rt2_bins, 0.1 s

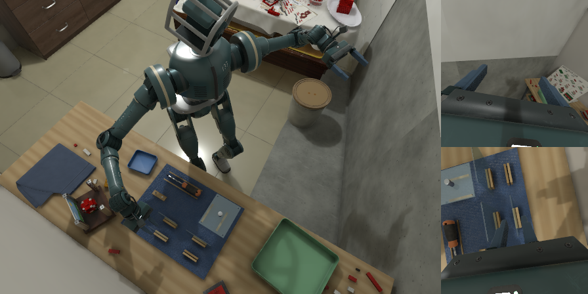R 494 -494 132, 44 24 -86, 49 -87 1, 28. L 441 451 523, 98 16 -13, 16 -99 1, 110. Base. Camera 857 -384 1308, -42 24 -88, 49 87 1

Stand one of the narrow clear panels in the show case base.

0 131 130 122 128 128 128 189 128 128 128 128 128 128 0 128 128 128
